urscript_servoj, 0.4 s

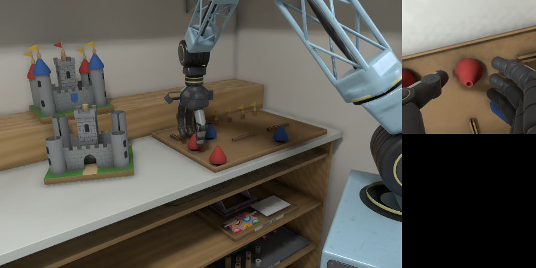R joints -12 33 -40 104 26 51 0, 678 -201 59, 2 -2 -100, 77 -64 3, 68, tips 0 -47 176, 30 44 178, 0 44 178, -30 44 178. Torso joints 396. Camera 115 728 455, 47 -81 -34, -87 -50 -2
servoj([-0.2131, 0.5764, -0.6953, 1.8165, 0.4564, 0.8834, 0.0046])
rq_move(142)
set_thumb([0.000, -0.047, 0.176])
set_index([0.030, 0.044, 0.178])
set_middle([0.000, 0.044, 0.178])
set_ring([-0.030, 0.044, 0.178])
set_torso([0.396])

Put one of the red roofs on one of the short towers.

servoj([-0.1937, 0.6051, -0.6689, 1.8336, 0.4815, 0.8359, -0.0153])
rq_move(141)
set_ring([-0.030, 0.045, 0.178])
